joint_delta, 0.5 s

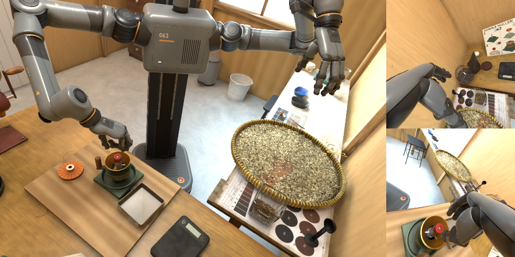R joints 71 95 -96 107 -41 49 91, 451 -247 945, 1 -1 -100, 8 100 0, 37, tips 16 20 124, 26 73 124, 6 73 124, -13 40 67. L joints 55 86 -12 117 86 -96 43, 523 305 1281, 0 0 -100, -100 0 0, 96, tips 17 13 122, 29 -106 123, 6 -107 125, -18 -107 121. Torso joints 669. Base. Camera 1018 -179 1557, -71 25 -66, 19 97 16

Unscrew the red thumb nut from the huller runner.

R485553482573454343680500t500500500i500500500m500500500r500500500 L500500500500499500500500
